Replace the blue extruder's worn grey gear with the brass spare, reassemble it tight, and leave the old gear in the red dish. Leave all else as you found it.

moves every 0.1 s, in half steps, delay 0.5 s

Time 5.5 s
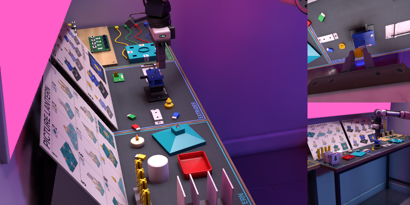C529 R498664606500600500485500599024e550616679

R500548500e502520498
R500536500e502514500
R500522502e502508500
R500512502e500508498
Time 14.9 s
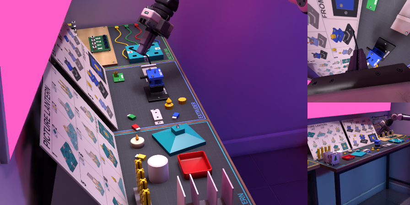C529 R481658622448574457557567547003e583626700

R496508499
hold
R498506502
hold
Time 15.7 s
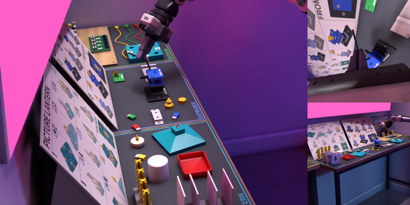C529 R480662621447574458557568547003e582628699

R506500503485500518500
R506502503483500519500e546546504
R506500503483498519500
R504500503483494519500
R504502503485492518500
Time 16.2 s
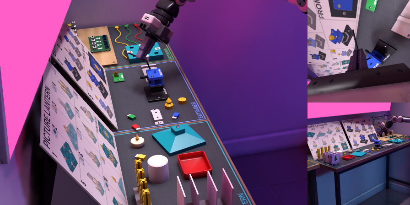C529 R480662622445571456555570545003e584630700

R505504505490506512500
R507504505497518506500e526516500
R504504501500502502500e505486505
R498506498500480498500e487474506
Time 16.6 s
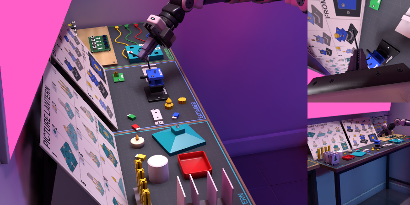C529 R481662622437558448545581537003e593639700

R498506498500484498500
R502504500502504498500
Re505488505
R502504500502504498500
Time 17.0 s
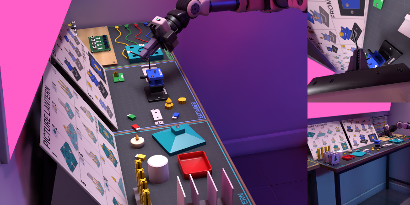C529 R482662623430547447537588529003e600647699

hold
hold
R498506498502488498500
R495506495502474498500
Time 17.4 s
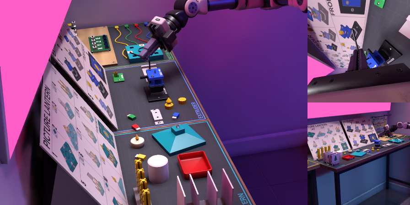C529 R482662623433547442535588530003e599644700

R493506493502466498500
R493506493502466498500
R493506491502466500500
R493506491502466500500e458512485
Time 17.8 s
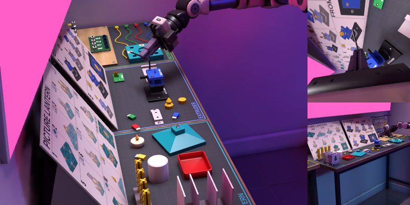C529 R482662623432547444536588530003e599643701

R495506491502464500500
R495506491504464501500
R496506489504466501500
R498506489504468501500
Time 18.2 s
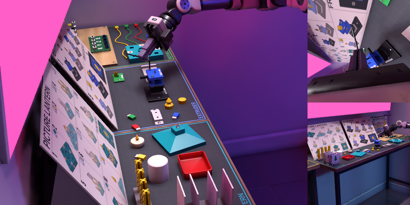C529 R481662622444547432530588536003e594646699

R497506493502478500500
hold
hold
hold
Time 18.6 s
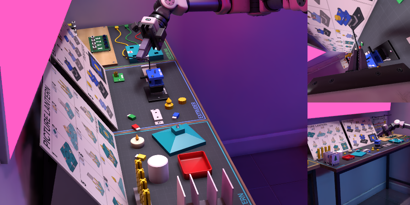C529 R480662620462547420520588542003e586648695

R500498500
R500490500504502501500
R498480500508510499500
R498474498511522498500e513456520
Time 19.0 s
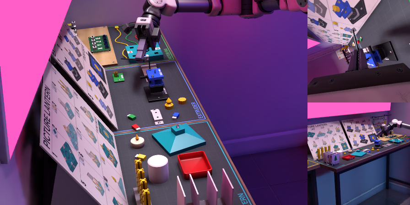C529 R479662619475547415514588545003e579649693

R502482486517534493500e519432530
R508490475522542491500e517406531
R512492465524548488500e502378525
R516492464523550486500
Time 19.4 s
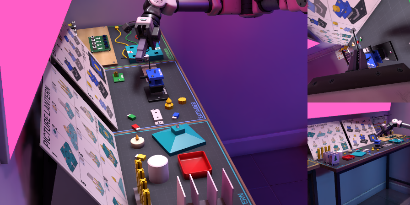C529 R479661619474548416514588546003e579648693

R516496466518546487500
R512498476514538488500
R506504487510526491500
R501508496505518493500e482470489
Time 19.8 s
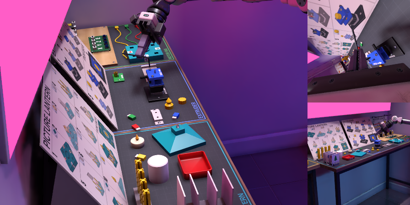C529 R480658615458560432530580552003e582636698

R500510502
R500508502
hold
hold
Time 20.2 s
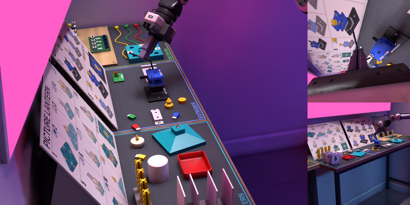C529 R483657609447571454551570549003e579612699

hold
R500506500
R500512498498500500500
R498516498
